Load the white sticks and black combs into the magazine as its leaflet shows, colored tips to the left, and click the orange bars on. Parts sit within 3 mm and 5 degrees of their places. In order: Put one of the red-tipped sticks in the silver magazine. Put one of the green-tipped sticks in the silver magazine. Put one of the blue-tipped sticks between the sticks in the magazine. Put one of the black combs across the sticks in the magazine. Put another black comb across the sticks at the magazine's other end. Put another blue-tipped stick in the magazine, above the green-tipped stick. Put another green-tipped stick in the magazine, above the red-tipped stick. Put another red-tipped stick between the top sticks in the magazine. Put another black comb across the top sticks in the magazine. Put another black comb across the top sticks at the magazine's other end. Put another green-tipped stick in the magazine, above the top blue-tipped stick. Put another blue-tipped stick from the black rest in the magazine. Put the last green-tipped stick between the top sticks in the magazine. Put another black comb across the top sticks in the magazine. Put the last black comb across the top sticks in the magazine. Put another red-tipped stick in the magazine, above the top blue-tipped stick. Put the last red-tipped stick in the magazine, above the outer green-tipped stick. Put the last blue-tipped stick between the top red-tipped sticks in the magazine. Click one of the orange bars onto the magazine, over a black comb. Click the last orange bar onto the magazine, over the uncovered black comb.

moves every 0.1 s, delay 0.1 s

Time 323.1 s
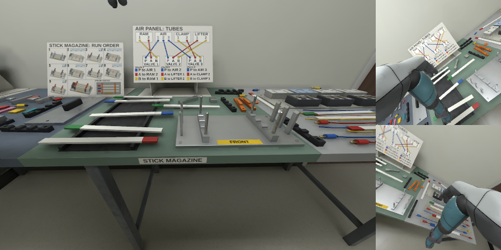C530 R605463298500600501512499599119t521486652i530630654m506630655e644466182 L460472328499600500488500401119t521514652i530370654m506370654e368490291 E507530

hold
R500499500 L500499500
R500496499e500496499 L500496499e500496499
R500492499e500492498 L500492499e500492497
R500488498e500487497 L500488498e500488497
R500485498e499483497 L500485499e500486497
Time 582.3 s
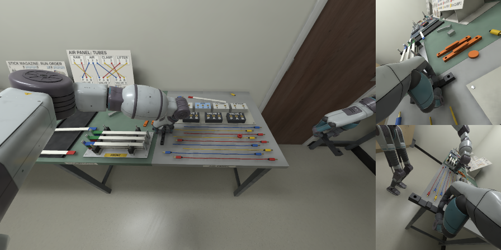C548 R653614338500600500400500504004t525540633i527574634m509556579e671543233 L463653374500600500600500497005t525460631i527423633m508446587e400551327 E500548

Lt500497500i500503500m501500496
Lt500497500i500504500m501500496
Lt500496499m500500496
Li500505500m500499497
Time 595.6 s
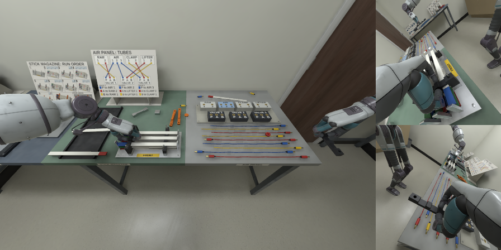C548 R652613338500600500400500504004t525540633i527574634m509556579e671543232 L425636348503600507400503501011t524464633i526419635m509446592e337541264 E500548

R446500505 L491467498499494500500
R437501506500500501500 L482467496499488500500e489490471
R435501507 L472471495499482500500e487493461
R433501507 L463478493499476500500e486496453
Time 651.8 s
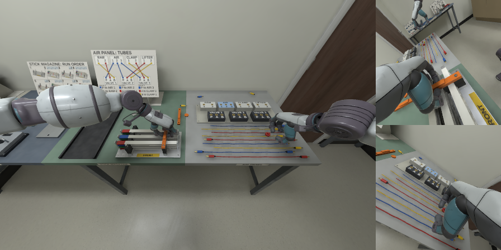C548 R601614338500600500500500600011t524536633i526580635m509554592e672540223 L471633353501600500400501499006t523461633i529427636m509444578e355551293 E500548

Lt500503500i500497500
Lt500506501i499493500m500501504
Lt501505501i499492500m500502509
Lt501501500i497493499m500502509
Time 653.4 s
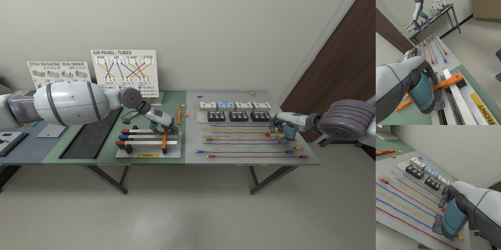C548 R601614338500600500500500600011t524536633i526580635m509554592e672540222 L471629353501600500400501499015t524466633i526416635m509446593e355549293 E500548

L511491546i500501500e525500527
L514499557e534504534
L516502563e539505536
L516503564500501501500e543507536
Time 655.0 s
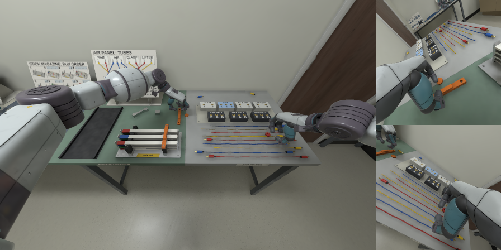C548 R601614338500600500500500600011t524536633i526580635m509554592e672540223 L486639411500600500400500501014t524466633i526418635m509445593e399561324 E500548

hold
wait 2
L501506499
L501513497
L502520496500501500500
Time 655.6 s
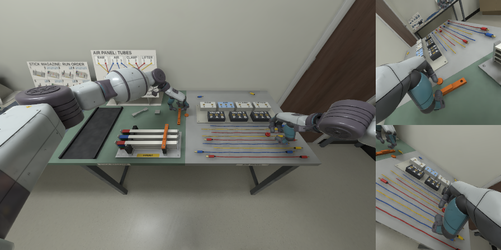C548 R601614338500600500500500600011t524536633i526580635m509554592e672540223 L486640411500600500400500501014t524466633i526418635m509445593e399561324 E500548

L502522497
L502521498e505509500
L500519499
L500513499
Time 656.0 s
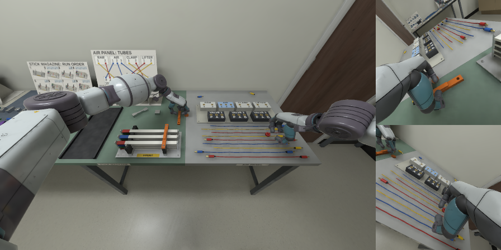C548 R601614338500600500500500600011t524536633i526580635m509554592e672540222 L487648410500600500400500502014t524466633i526418635m509445593e401566324 E500548

L500509499
hold
hold
L500501500
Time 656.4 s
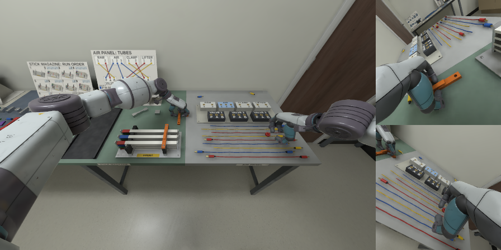C548 R601614338500600500500500600011t524536633i526580635m509554592e672540223 L487652410500600500400500502014t524466633i526418635m509445593e402568324 E500548

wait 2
Lt500497500i500503500
Lt500496500i501505500
Lt500496500
Lt500497500i501505500
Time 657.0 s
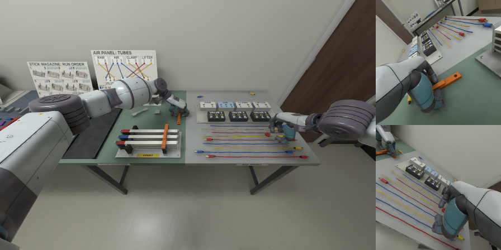C548 R601614338500600500500500600011t524536633i526580635m509554592e672540223 L487652410501600500400501502011t524464634i526420635m509445593e402568324 E500548

Li500505500
Lt500498500i500505500
Lt500497500i500502500
Lt500500499i500501499
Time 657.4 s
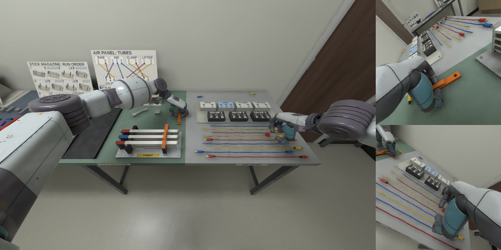C548 R601614338500600500500500600011t524536633i526580635m509554592e672540223 L487652410501600500400501502005t524461634i527425635m509445593e402568324 E500548

Lt500498498i500503498m500500497
Lt500495497i501506497m500501496
Lm500500496
Lt501493498i501506498m500500496
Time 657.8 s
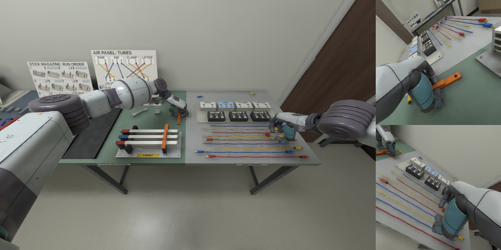C548 R601614338500600500500500600011t524536633i526580635m509554592e672540223 L487652410501600500400501502004t524461633i527426634m509446590e401568324 E500548

Lm500500496
Lm500500496
Li501507497m500500496
hold
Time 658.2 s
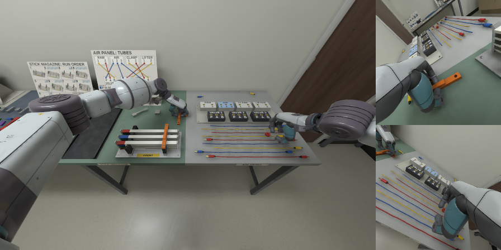C548 R601614338500600500500500600011t524536633i526580635m509554592e672540223 L487652410501600500400501502003t524460633i527426635m509446585e401568324 E500548

L500498501m500500496
L500494501
L500486501
L500477500m500499498
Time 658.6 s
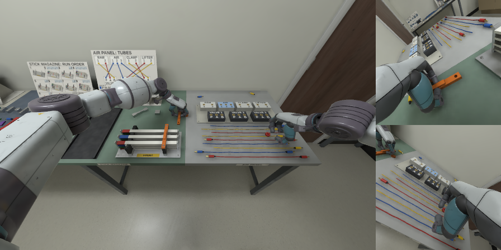C548 R601614338500600500500500600011t524536633i526580635m509554592e672540222 L487651410500600500400500502003t524460633i527427635m509445580e401567324 E500548

L499466499e491480501
L497459497e487475500
L491454492e479473496
L485454485e471475490
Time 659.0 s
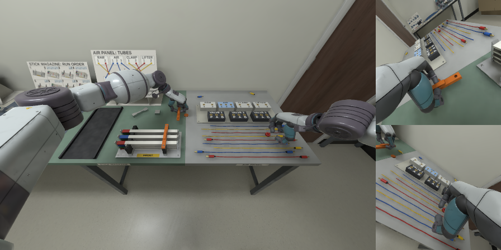C548 R601614338500600500500500600011t524536633i526580635m509554592e672540222 L486639409500600501400500501004t524460633i527427635m509445579e398560324 E500548

L475456477e462476483
L468460470e456478477
L461471464499499500500e451483470
L458482460e450488465
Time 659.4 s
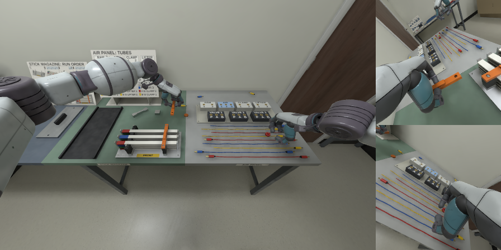C548 R601614338500600500500500600011t524536633i526580635m509554592e672540222 L477621401500600501400500501004t524460633i527427635m509444578e383550318 E500548

L454492457e450493460
L452497456499499499500e452495457
L451500455e454497453
L451501454498499500500e457498451
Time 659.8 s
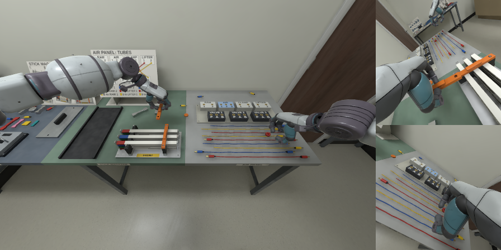C548 R601614338500600500500500600011t524536633i526580635m509554592e672539222 L460616385500600501400500500004t524460633i527427635m509444578e363546302 E500548

L451501454498499500500e460498450
L452502454e464497450
L453502456499499500500e467497448
L456504459e473497452
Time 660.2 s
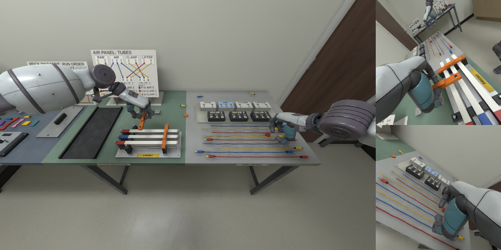C548 R601614338500600500500500600011t524536633i526580635m509554592e672540222 L441616367500600501400500498004t524460633i527427635m509444578e347545282 E500548

L465511467
L475516477
L487519488
L495518496
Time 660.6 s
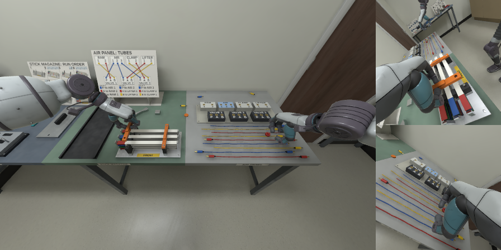C548 R601614339500600500500500600011t524536633i526580635m509554592e673540223 L426620354501600501400501497004t524460633i527427635m509445578e338545266 E500548

L500511500
L500504500
hold
hold
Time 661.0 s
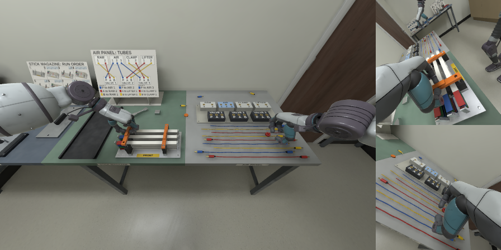C548 R601614338500600500500500600011t524536633i526580635m509554592e672540222 L425625352500600500400500498004t524460633i527427635m509445578e337546265 E500548

hold
hold
hold
L500501500
L500503501
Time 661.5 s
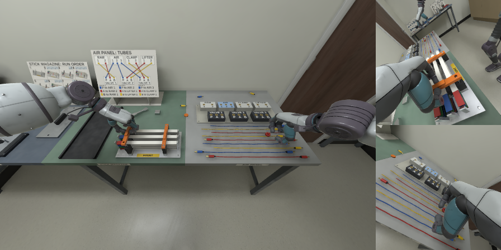C548 R601614338500600500500500600011t524536633i526580635m509554592e672540222 L425625352500600500400500497004t524460633i527427635m509445578e337546265 E500548

L501505501
L501506501499500499500
L500506501
L500507501
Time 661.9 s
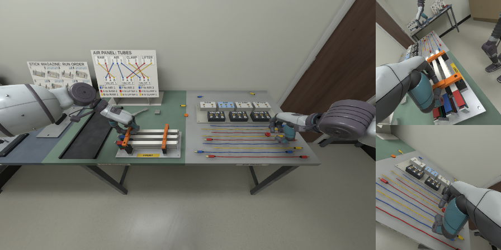C548 R601614338500600500500500600011t524536633i526580635m509554592e672540222 L425627352501600499400501498004t524460633i527427635m509445578e338547266 E500548

L500507500
L500507500500501500500
L500506500
L500505500
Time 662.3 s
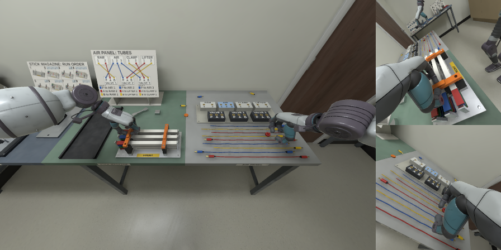C548 R601614338500600500500500600011t524536633i526580635m509554592e672540223 L425630353501600499400501498004t524460633i527427635m509445578e338548266 E500548

hold
hold
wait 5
L500501500t502489496i502511495m500500501
L500502500t503483492i504517491
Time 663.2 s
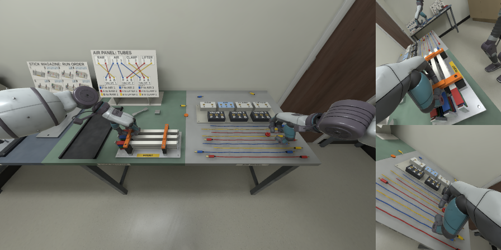C548 R601614338500600500500500600011t524536633i526580635m509554592e672540222 L425631353501600499400501498004t524460633i527427635m509445578e338549267 E500548

L500504500i504517490
L500506499t502481491i500518489
L499509497i493519488m500500499
L499509498
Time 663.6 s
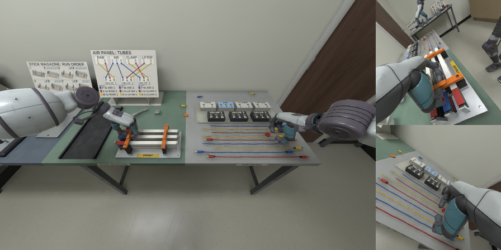C548 R600614338500600500500500600011t524536633i526580635m509554592e672540222 L425632353501600499400501497004t526460634i538428636m509444579e338549267 E500548

L500511500
L499513502t507481492i503518490
L499515502t505480491e501502502
L499517502e502501504
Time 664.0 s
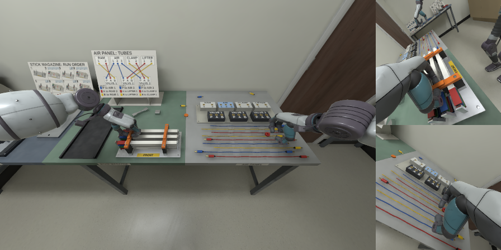C548 R600614339500600501500499600011t524536633i526580635m509554592e672540223 L425633353501600500400501498004t522460633i527427635m509445578e338550267 E500548

L499518502
L498519502
hold
hold
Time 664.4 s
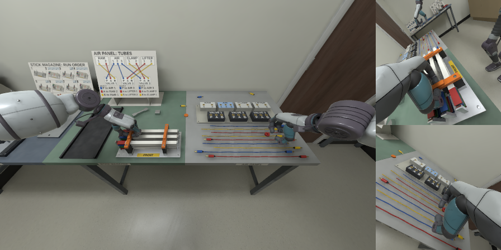C548 R600614339500600501500499600011t524536633i526580635m509554592e672540224 L425634353502600500400502498005t523461632i527428634m509445578e338549268 E500548

hold
hold
hold
L498512501
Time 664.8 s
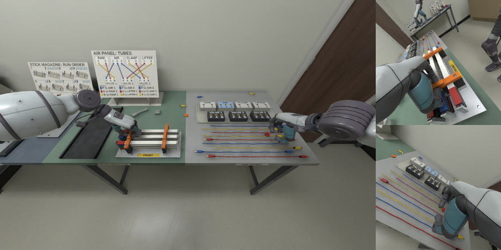C548 R600614339500600500500500600011t524536633i526580635m509554592e672540223 L425634353502600500400502498004t523460631i527428633m509445578e338550268 E500548

L499510501
L499506501
L499502501
L499500501
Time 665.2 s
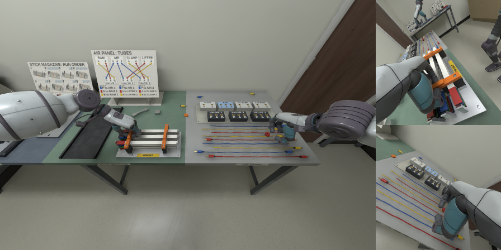C548 R600614339500600500500500600011t524536633i526580635m509554592e672540223 L425634353502600499400502499004t523460632i527428634m509445578e338549268 E500548

L499497501
L499497501
L500496501
hold
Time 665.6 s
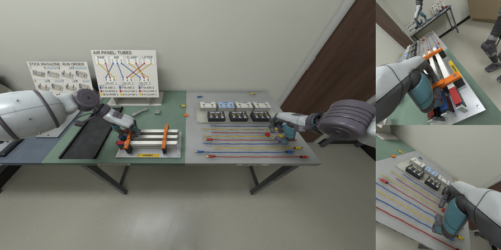C548 R601614338500600500500500600011t524536633i526580635m509554592e672540222 L425633352502600499400502499003t523459633i527427636m509445578e338549266 E500548

hold
L500499501t502486493i502515492
L500501501t501495498i501505498
Lt500501500i501500500
Li500499500
Lt500501500
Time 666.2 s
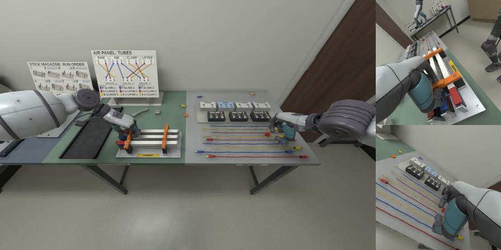C548 R601614339500600500500500600011t524536633i526580635m509554592e672540223 L425633353502600499400502498004t523460633i527426636m509445578e338549267 E500548

Li500499500
Lt500503500i500497500
Lt500505500i499493499m500501504
Lt501505500i499493499m500500507
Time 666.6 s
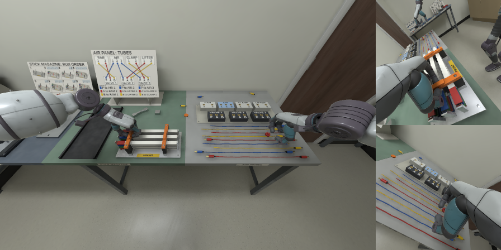C548 R601614339500600500500500600011t524536633i526580635m509554592e672540223 L425633353501600499400501498008t523463633i527424636m509445579e338549267 E500548

Lt501501500m500500507
Lt501498500i499500500m500500508
Lt500498500i500502500m500500507
Lm500501506
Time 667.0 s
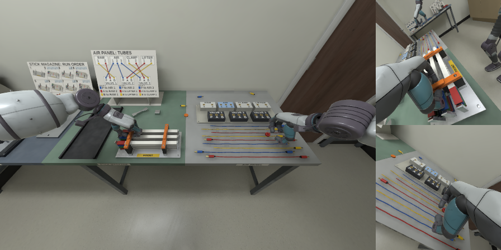C548 R601614338500600500500500600011t524536633i526580635m509554592e672540223 L425633353501600499400501498013t524465633i526418635m509445587e338549267 E500548

Lm500500503
hold
hold
L499492500t500504500i499496500
L497483500t500508500i499492500
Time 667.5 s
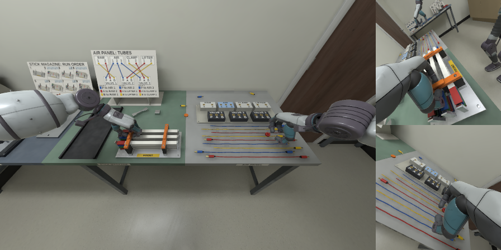C548 R601614339500600500500500600011t524536633i526580635m509554592e672540223 L425633353501600499400501498011t524464633i526420635m509446593e338549267 E500548

L488476498t500508500i499492500
L477477495
L461481493e489489475
L448487491500500500500
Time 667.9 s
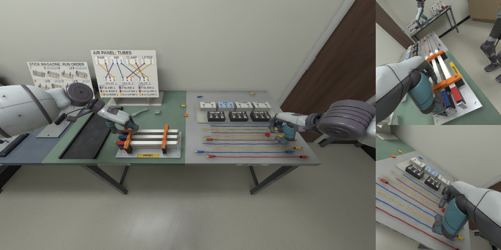C548 R600614338500600500500500600011t524536633i526580635m509554592e672540222 L421626352501600499400501498023t524472633i525412635m509445593e336547263 E500548

L439489489500500501500
L436490488
L435489489
L435488489
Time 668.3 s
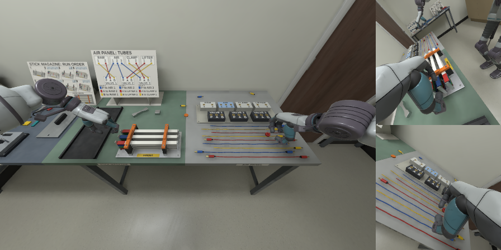C548 R601614338500600500500500600011t524536633i526580635m509554592e672540223 L398621348501600500400501498024t524472633i525411635m509445593e332544250 E500548

L437489489500500501500
L441490490
L452492492
L465493494
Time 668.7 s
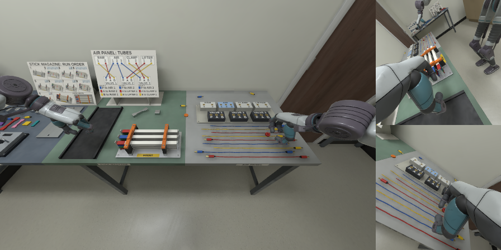C548 R601614339500600500500500600011t524536633i526580635m509554592e672540223 L373616344501600501400501498024t524472633i525411635m509445593e329542239 E500548

L481497497
hold
L500500501
hold
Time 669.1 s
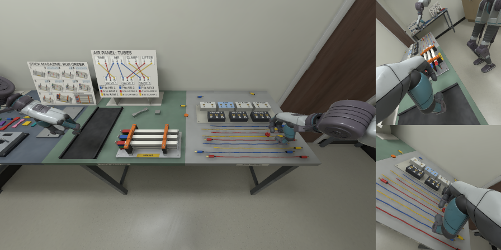C548 R601614339500600500500500600011t524536633i526580635m509554592e672540223 L363614342501600500400501498024t524472633i525411635m509445593e329542237 E500548

L500500500500500501500
hold
L500500500
hold
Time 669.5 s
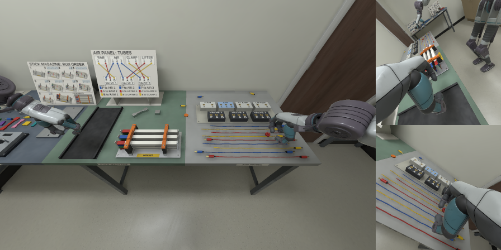C548 R601614338500600500500500600011t524536633i526580635m509554592e672540223 L363614342500600500400500498024t524472633i525411635m509445593e329542237 E500548

hold
hold
hold
hold
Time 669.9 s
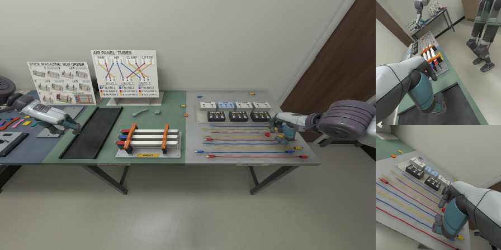C548 R601614338500600500500500600011t524536633i526580635m509554592e672540223 L363614342500600500400500498024t524472633i525411635m509445593e329542237 E500548

hold
hold
hold
hold
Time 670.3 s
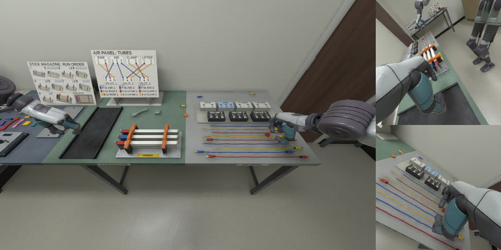C548 R601614338500600500500500600011t524536633i526580635m509554592e672540223 L363614342500600500400500498024t524472633i525411635m509445593e329542237 E500548

done
